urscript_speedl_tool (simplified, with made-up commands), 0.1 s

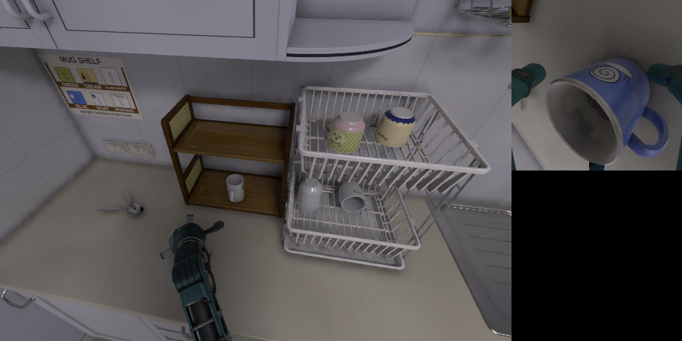R -218 655 399, -33 82 47, 0 50 -87, 114, tips 0 -65 153, 56 32 153, -57 33 152. Base. Head -1 41. Camera 725, 0 66 75, 100 0 0

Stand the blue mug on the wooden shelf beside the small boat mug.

speedl(in_tool([0.000, 0.000, 0.000, 0.00, 0.00, 0.00]), a=5)
rq_move(76)
set_thumb([0.000, 0.000, 0.000])
set_index([0.000, 0.000, 0.000])
set_middle([0.000, 0.000, 0.000])
set_base([0.000, 0.000, 0.00])
set_head([0.00, 0.00])
